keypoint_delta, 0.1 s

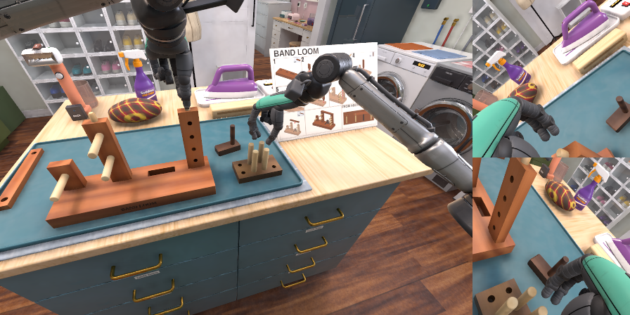R 72 307 447, -9 100 -4, -76 -4 65, 23, tips 15 28 125, 23 66 126, 6 66 125, -10 40 66, -22 39 60. L -106 184 417, 1 100 0, 28 0 -96, 40, tips 15 -20 124, 23 -74 125, 7 -75 125, -10 -40 66, -21 -39 60. Base. Head -4 33. Camera 418, 1 65 76, 100 -1 0

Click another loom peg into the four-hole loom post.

R501512500493500506507501495t500505500i500494500m500495500r500500500l500500500 L500516500498501507502501494t500496500i500505500m500504500r500500500l500500500 B500500500
